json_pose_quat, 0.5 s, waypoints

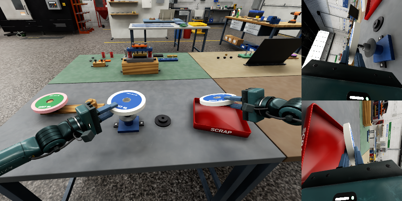R 549 -358 980, 84 33 -43, 40 16 90, 16. L 524 100 990, 64 -77 -2, -1 1 -100, 16. Base. Head -4 36. Camera 118 -7 1314, 81 -6 -59, -7 -100 0
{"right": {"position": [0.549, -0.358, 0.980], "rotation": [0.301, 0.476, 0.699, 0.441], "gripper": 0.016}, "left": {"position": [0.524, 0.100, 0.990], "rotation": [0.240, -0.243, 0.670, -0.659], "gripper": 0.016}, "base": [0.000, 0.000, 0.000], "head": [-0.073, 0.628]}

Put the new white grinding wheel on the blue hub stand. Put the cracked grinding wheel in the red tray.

{"right": {"position": [0.553, -0.356, 0.954], "rotation": [0.305, 0.474, 0.695, 0.447], "gripper": 0.000}, "left": {"position": [0.521, 0.103, 0.966], "rotation": [0.242, -0.240, 0.665, -0.664], "gripper": 0.001}, "head": [-0.076, 0.627]}
